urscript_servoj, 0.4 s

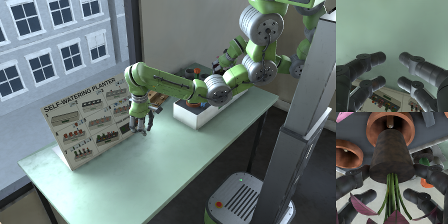R joints -35 -33 34 112 109 117 107, 406 -128 986, 50 -29 -81, 50 87 0, 49, tips 18 -32 146, 18 33 146, -18 23 144, -18 -30 144. L joints 50 -10 58 66 117 151 -7, 344 519 1000, -1 0 -100, -28 96 0, 16, tips 19 16 147, 18 -16 146, -18 -16 147, -18 16 146. Torso joints 827. Base. Camera -309 1069 1744, 54 -58 -61, -73 -68 0
servoj([-0.6159, -0.5683, 0.5849, 1.9605, 1.8955, 2.0491, 1.8760]) # right
rq_move(156) # right
set_thumb([0.018, -0.032, 0.146]) # right
set_index([0.018, 0.033, 0.146]) # right
set_middle([-0.018, 0.023, 0.144]) # right
set_ring([-0.018, -0.030, 0.144]) # right
servoj([0.8812, -0.1669, 1.0073, 1.1478, 2.0416, 2.6375, -0.1231]) # left
rq_move(224) # left
set_thumb([0.019, 0.016, 0.147]) # left
set_index([0.018, -0.016, 0.146]) # left
set_middle([-0.018, -0.016, 0.147]) # left
set_ring([-0.018, 0.016, 0.146]) # left
set_torso([0.827])
set_base([0.000, 0.000, 0.0000])

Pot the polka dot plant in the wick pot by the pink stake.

servoj([-0.6229, -0.5433, 0.5019, 1.9270, 1.9541, 1.9409, 1.9875]) # right
rq_move(185) # right
set_thumb([0.018, -0.017, 0.142]) # right
set_index([0.018, 0.004, 0.137]) # right
set_middle([-0.018, 0.017, 0.144]) # right
set_ring([-0.018, -0.021, 0.144]) # right
rq_move(223) # left
set_thumb([0.019, 0.015, 0.146]) # left
set_index([0.018, -0.015, 0.146]) # left
set_base([0.000, 0.000, -0.0001])
